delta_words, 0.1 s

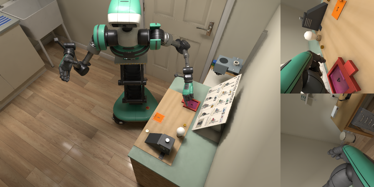R -439 747 720, 63 -16 -76, -65 43 -63, 96, tips 15 -12 123, 21 106 124, 4 106 125, -13 107 122, -28 104 102. L 324 1148 771, 43 87 -24, 49 0 87, 71, tips 15 12 123, 15 -104 124, 6 -44 74, -10 -40 66, -21 -39 59. Base. Camera 2064, -3 81 59, 100 4 0

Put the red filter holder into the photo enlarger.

R right 0 L right 1 down 3 tipaway 0t501500500i500498500m500500500r500500500l500500500 B500500500
